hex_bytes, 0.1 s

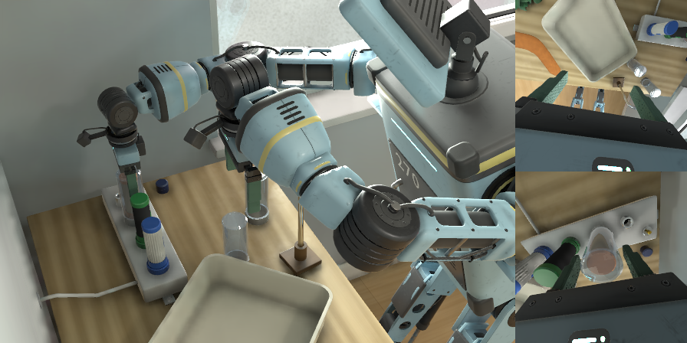R -313 1036 1232, 0 100 0, -34 0 94, 72. L -37 774 912, 0 100 0, -33 0 95, 110. Base. Camera 1201, -1 63 77, 100 1 0

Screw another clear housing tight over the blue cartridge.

8008008008037FF554579800800800800800800000800800800
